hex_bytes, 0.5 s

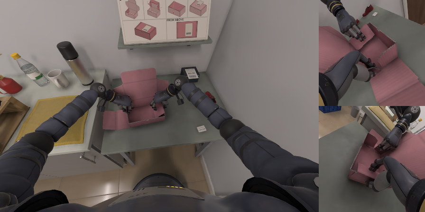R 3 610 429, -3 100 2, -100 -2 -9, 36, tips 17 22 124, 24 71 125, 7 76 125, -10 43 56, -22 42 51. L -198 627 416, 0 100 1, -99 0 -14, 0, tips 13 -37 124, 24 -49 125, 7 -50 124, -10 -43 56, -22 -42 51. Base. Head -3 54. Camera 672, 0 81 59, 100 0 0

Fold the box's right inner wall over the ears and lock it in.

8027D57FB80582E7F0C89800800800800800800800800800800800800800800800800800800800800800FFF80080080080D7F27FD800800800800800800800800800800800800800800
